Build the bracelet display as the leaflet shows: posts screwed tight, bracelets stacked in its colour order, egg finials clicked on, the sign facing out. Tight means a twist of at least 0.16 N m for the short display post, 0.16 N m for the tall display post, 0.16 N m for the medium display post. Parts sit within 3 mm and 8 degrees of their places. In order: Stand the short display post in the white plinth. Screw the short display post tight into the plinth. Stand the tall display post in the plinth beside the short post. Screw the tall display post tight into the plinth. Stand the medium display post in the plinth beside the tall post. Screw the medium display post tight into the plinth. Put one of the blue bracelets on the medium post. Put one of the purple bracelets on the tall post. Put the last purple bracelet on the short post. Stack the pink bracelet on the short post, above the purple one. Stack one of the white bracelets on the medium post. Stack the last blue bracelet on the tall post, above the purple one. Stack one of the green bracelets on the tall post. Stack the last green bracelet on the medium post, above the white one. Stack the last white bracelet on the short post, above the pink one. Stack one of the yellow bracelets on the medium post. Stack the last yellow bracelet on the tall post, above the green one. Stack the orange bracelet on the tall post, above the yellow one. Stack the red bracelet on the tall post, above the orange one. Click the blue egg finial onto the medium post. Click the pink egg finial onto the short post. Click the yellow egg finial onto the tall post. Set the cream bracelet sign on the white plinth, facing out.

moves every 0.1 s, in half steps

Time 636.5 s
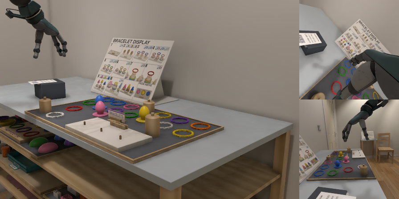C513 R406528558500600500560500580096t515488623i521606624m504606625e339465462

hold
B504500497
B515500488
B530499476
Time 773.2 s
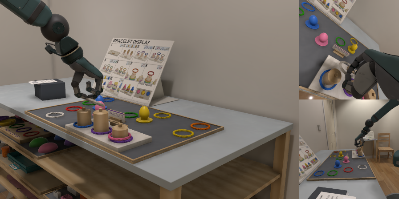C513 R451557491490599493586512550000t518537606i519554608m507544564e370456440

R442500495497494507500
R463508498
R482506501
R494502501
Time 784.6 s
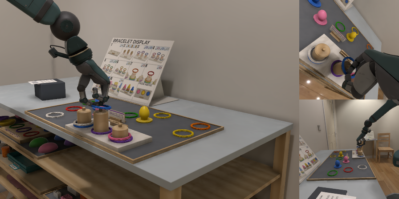C513 R460559473490596476579523557000t517536606i519554608m506544567e373456440

Rt500501500i500499500
Rt500499500i500501500m500500499
Rt500496500i500503500m500500499
Rt500494500i499506499
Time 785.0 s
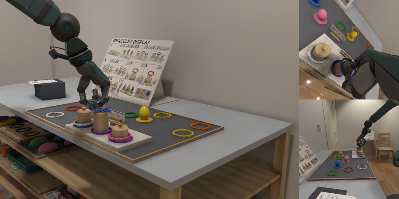C513 R460559473490596476579523557000t517536606i519555608m506544567e373457440

Rt500496500i499507500m500499503
Rm500500505
Rm500500505
Rm500500504
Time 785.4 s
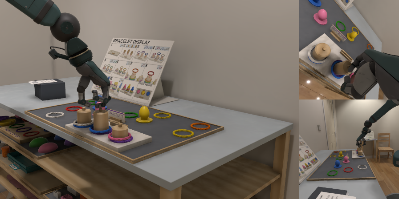C513 R460559473490596476579523557006t517532606i518562608m506543571e373457440

Rm500500502
Rm500500502
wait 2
R500486500
R499474504
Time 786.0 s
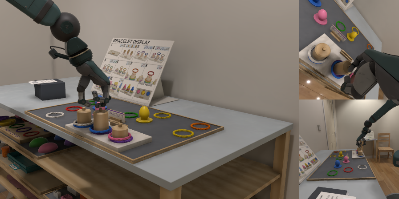C513 R460558473490596476579523557006t517532606i518562608m506543574e373456440

R494476523500492498500
R489486548499484496500
R483498574501478496500
R480506592503474493500
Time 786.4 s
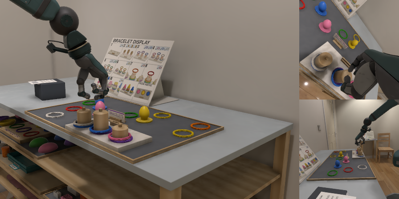C513 R458555482495597475573521565006t517532606i518562608m506543574e372456440

R478512601503472493500
R476514603503472493500
R476514603505474493500
R474516603505474493500
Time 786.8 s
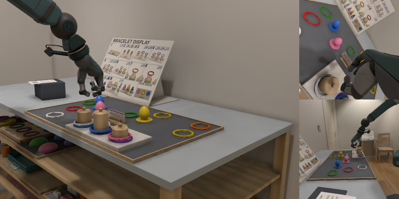C513 R454558503505597477559516579006t517532606i518562608m506543574e376457445

R474518603505474493500
R474520603505476493500
R474520601505478493500
R474520601505478493500
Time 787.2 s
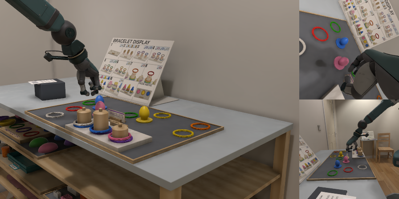C513 R450562524513597481545512589006t517532606i518562608m506543574e381459454

R474522601505478493500
R474524601507480493500
R474526601507482495500
R475526599505482495500
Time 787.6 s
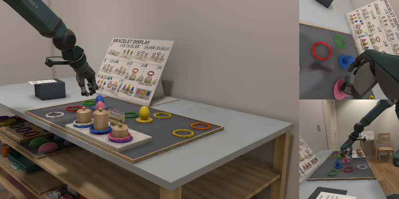C513 R445567545520597486531507595006t517532606i518562608m506543574e385464465

R475528599507482493500
R477532595507484495500
R477534587505486495500
R479534574505488495500
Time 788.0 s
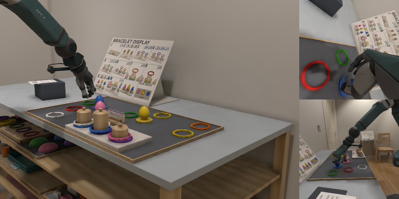C513 R441573565525597492520503598006t517532606i518562608m506543574e388471478

R486532553506492497500
R491526532504496497500
R494516515
hold
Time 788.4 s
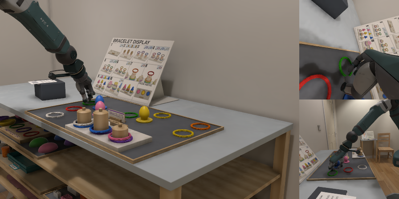C513 R439579573527596495516500599006t517532606i518562608m506543574e390475483

hold
hold
R500510500
R500520500
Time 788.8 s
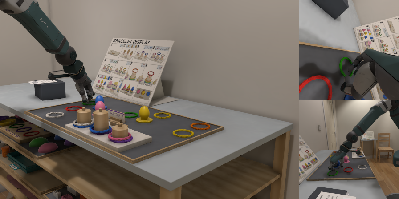C513 R439579573527596496516500599006t517532606i518562608m506543574e390476484

R500522500
R498514500
R498506500
R500504500
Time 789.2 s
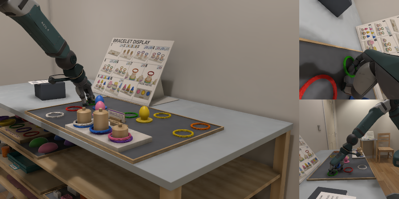C513 R439583573527596496516500599006t517532606i518562608m506543574e390477485

Rt500505500i500495500
hold
Ri500495500
Ri501495500
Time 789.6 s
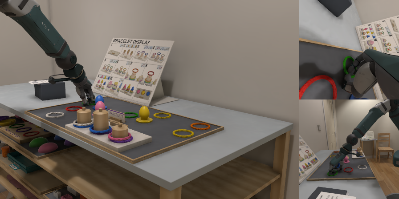C513 R439583573527596496516500599000t517536606i518558608m506543574e390477485

Rt500501500i501495500
Rt500501500i500495500
Rt500497500i500495500
Rt500500499i500498499
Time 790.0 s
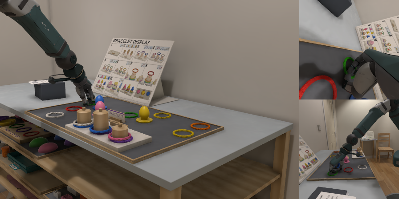C513 R439582573527596496516500599000t517536607i519554608m506543574e390477485

R499502496t501502498i501498498m500500497
R500496498
R500486498t501503499i501497499m500500497
R500478500i500497499m500500497
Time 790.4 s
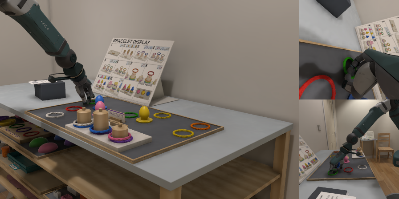C513 R439581573527596496516500599000t518536606i519554608m506543570e390476485

R500472498t500501500i500498499m500500497
R501466494
R504460485
R509456466498504500500t500502499
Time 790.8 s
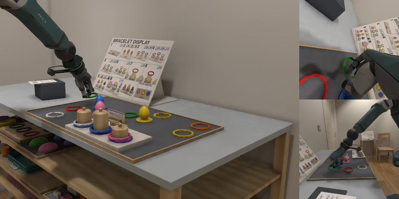C513 R439573571527596495516500599000t518536606i519554608m506543568e388473481

R512454447498506500500
R515454429496508501500
R519458418496510501500
R522464411496512503500
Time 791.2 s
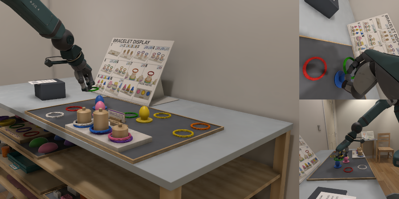C513 R443564555526596492523502597000t518536606i519554608m506543568e385466470

R522470407494512503500i500498499
R521472405494514503500t500503499i500497499m500501499
R523476405496514501500
R525480403496516501500t500504498m500501498
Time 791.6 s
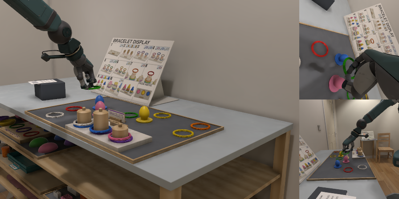C513 R447558535524596487532504595000t518536606i519553608m507544567e380460457

R525482403494516503500i501496498m500500498
R525482403494516503500
R527484403494518503500
R527486401496520503500
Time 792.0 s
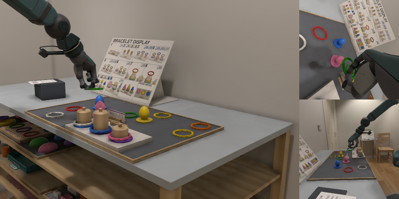C513 R451555515520596481544508589000t517536606i519553608m507544565e375457447

R526488399496520503500
R526490399494520503500
R526492399494520503500
R527494401496522503500
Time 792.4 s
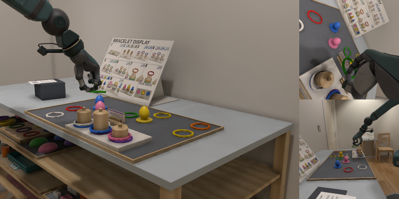C513 R455553495515596476557511581000t517536606i519553608m507544565e369456440

R526496399496524503500
R525500405496522503500
R523504415496520503500
R518508434496514503500
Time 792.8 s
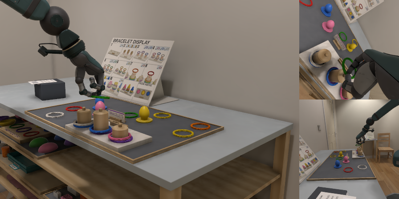C513 R459553477509596473569514571000t517536606i519553608m507544565e366456437

R513512455498510500500
R508510474t500503499
Rt500502499i500497498
R501500496498500500500m500500501
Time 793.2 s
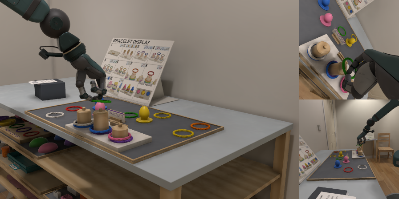C513 R461554473508596472571514569000t517536606i519553608m507544565e366456437

Rm500500502
hold
hold
R500504500501504506500
R500508502500510512500
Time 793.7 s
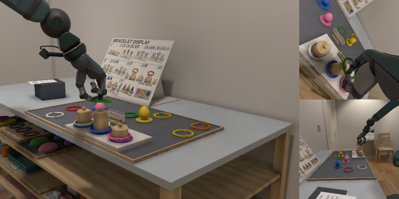C513 R460555472506596472571516568000t517536606i519553608m507544567e367456438

R500510502501510516500
R500512502500510514500
R500514502501506508500
R498516500
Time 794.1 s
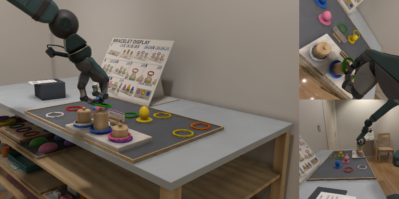C513 R460557473495596472574522563000t517536606i519553608m507544567e372456439

R498512500
R500508500500500500500t500502500i500498499m500500501
Rt500501500i500499500
R500502500t500499500i500501500m500500499
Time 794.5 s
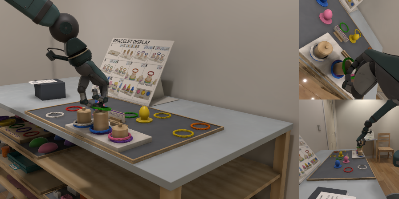C513 R460559473495596472574522563000t517536607i519553608m507544568e373456440

Rt500496500i500503500m500500499
Rt500494500i499506499
Rt500497500i499508500m500500502
hold
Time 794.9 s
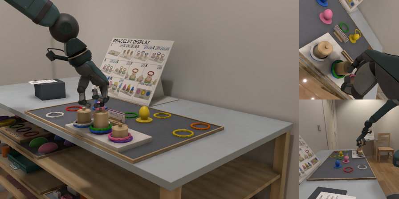C513 R460560473495596472574522563005t517532606i518559608m507544567e373456440

hold
Rm500500505
Rm500500505
Rm500500505
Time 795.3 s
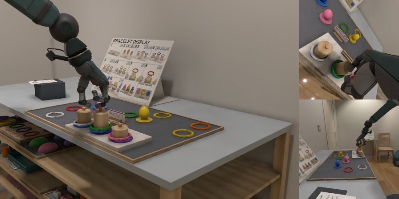C513 R460560473495596472574522563006t517532606i518562608m507544572e373456440

hold
hold
R500486500
R503474504
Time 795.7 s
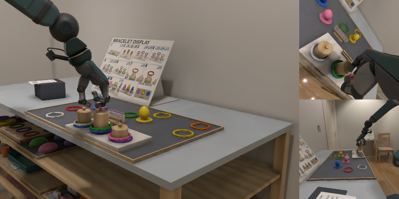C513 R460558473495596472574522563006t517532606i518562608m507544574e372456440

R509478521502500500500
R519492544506500497500
R531506570508500497500
R538516585510500496500
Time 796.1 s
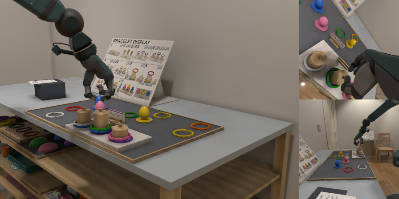C513 R464556482496597475574519564006t517532606i518562608m507544574e376457442

R541524593512500496500
R539526595512500496500
R537528593512502496500
R537532593514502496500
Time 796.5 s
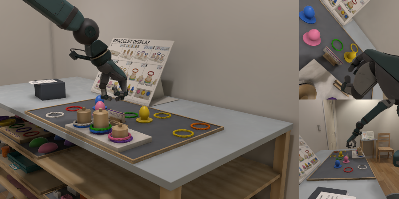C513 R473562502498598483575513565006t517532606i518562608m507544574e389461451

R539534591514504496500
R539534591514504496500
R539536591514504496500
R536538589514504498500
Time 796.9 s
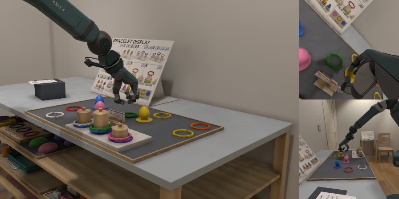C513 R482569521499600491577506564006t517532606i518562608m507544574e400469462

R533540582512504498500
R529538568512504498500
R520534549510504498500
R513528530
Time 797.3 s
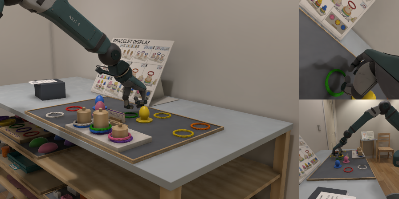C513 R488577536499600499579501562006t517532606i518562608m507544574e408477470

R504516514
R501504504
hold
hold
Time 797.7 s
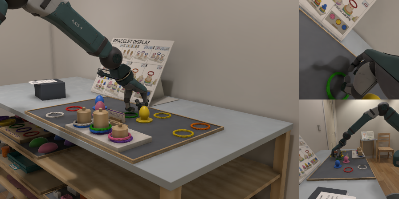C513 R489579538500600500579500561006t517532606i518562608m507544574e409479472

R500510500
R498520500
R498522500
R500514500
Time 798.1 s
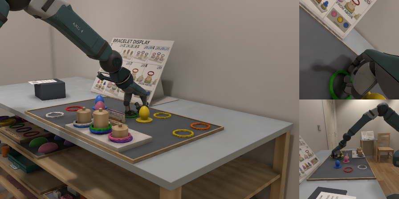C513 R488583538500600500579500561006t517532606i518562608m507544574e410480473

R500506500
R500504500
Rt500505500i500495500
hold
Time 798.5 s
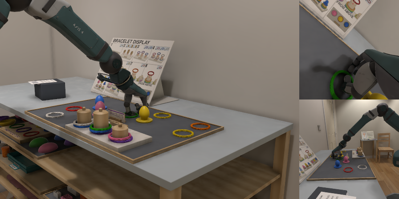C513 R489583538500600500579500561003t517534606i518561608m507544574e411480473

R500504498500500500500
Ri501495500
hold
Rt500501500i500495500
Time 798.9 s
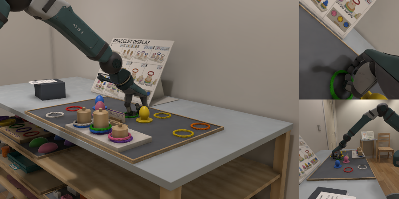C513 R489583538500600500579500561000t517537606i519557608m507544574e411480473

Rt500496500i500495500
Rt500498500i500499500
R498504498t501500499i501498499m500500499
Rt501504498i501497498m500500497
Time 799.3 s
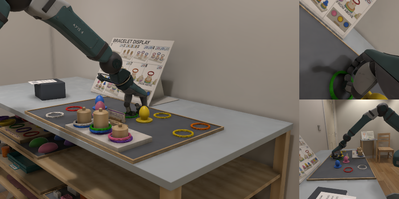C513 R489583538500600500579500561000t518536606i519555608m507544574e411480473

hold
R500494500m500500497
R500486500m500500497
R500478500t500503499m500500497
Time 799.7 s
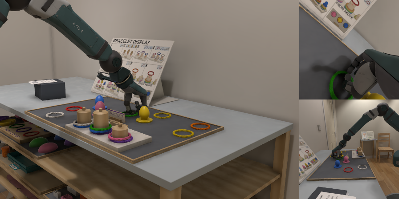C513 R488581538500600500579500561000t518537606i519554607m507544570e410480472

R500472498m500500497
R495466493m500500497
R490460485i500497499m500500497
R477454471500502500500
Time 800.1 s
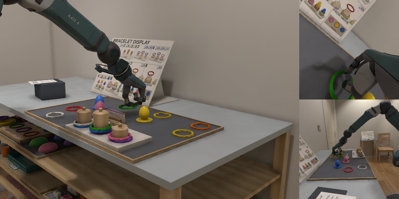C513 R487574536500600500579500561000t518537606i519554608m507544566e407476470

R464454455m500501498
R452454441502504500500
R445456434502504500500
R442460428500504500500
